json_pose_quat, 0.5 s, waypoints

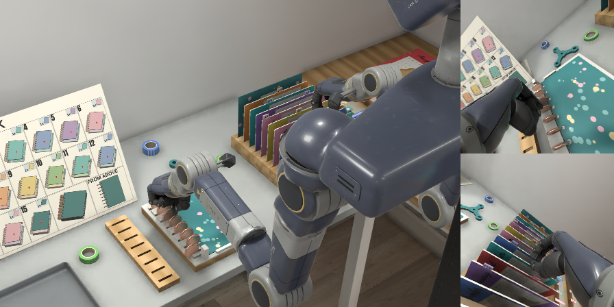R 532 -249 983, 19 0 -98, 98 0 19, 1, tips 15 39 124, 24 55 125, 6 55 125, -10 40 66, -21 39 59. L 549 177 875, 0 0 -100, -100 1 0, 0, tips 21 -44 80, 17 -48 124, 6 -44 75, -10 -40 66, -22 -38 60. Base. Camera -526 851 2049, 62 -48 -62, -59 -81 3
{"right": {"position": [0.532, -0.249, 0.983], "rotation": [0.068, 0.705, 0.702, 0.068], "gripper": 0.001, "thumb": [0.015, 0.039, 0.124], "index": [0.024, 0.055, 0.125], "middle": [0.006, 0.055, 0.125], "ring": [-0.010, 0.040, 0.066], "little": [-0.021, 0.039, 0.059]}, "left": {"position": [0.549, 0.177, 0.875], "rotation": [0.000, -0.705, 0.709, 0.000], "gripper": 0.000, "thumb": [0.021, -0.044, 0.080], "index": [0.017, -0.048, 0.124], "middle": [0.006, -0.044, 0.075], "ring": [-0.010, -0.040, 0.066], "little": [-0.022, -0.038, 0.060]}, "base": [0.000, 0.000, 0.000]}

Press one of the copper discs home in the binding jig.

{"right": {"position": [0.533, -0.249, 0.982], "gripper": 0.004, "thumb": [0.015, 0.037, 0.125], "index": [0.024, 0.056, 0.125], "middle": [0.006, 0.056, 0.125], "ring": [-0.010, 0.040, 0.067], "little": [-0.022, 0.039, 0.060]}, "left": {"position": [0.550, 0.177, 0.874], "rotation": [-0.001, -0.705, 0.709, 0.000], "ring": [-0.010, -0.041, 0.066], "little": [-0.022, -0.039, 0.060]}}
